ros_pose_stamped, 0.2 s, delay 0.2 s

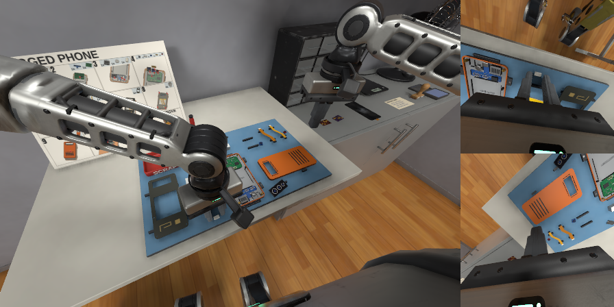R 407 -328 140, 0 0 -100, 24 97 0, 0. L 282 -28 28, 0 0 -100, -21 98 0, 21. Base. Head -15 47. Camera 117 -20 410, 65 -17 -74, -26 -97 0
right_pose: {position: {x: 0.4068, y: -0.3283, z: 0.1403}, orientation: {x: 0.121, y: 0.993, z: -0.001, w: 0.001}}
right_gripper: {position: 0.0000}
left_pose: {position: {x: 0.2820, y: -0.0276, z: 0.0283}, orientation: {x: 0.108, y: -0.994, z: 0.000, w: 0.001}}
left_gripper: {position: 0.0213}
base: {forward: 0.0000, left: 0.0000, turn_left: 0.000}
head: {pan: -0.260, tilt: 0.828}

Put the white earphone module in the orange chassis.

right_pose: {position: {x: 0.4067, y: -0.3285, z: 0.1400}, orientation: {x: 0.121, y: 0.993, z: -0.001, w: 0.001}}
right_gripper: {position: 0.0002}
left_pose: {position: {x: 0.2820, y: -0.0276, z: 0.0253}, orientation: {x: 0.112, y: -0.994, z: 0.001, w: 0.001}}
base: {forward: 0.0002, left: 0.0001, turn_left: 0.000}
head: {pan: -0.262, tilt: 0.828}
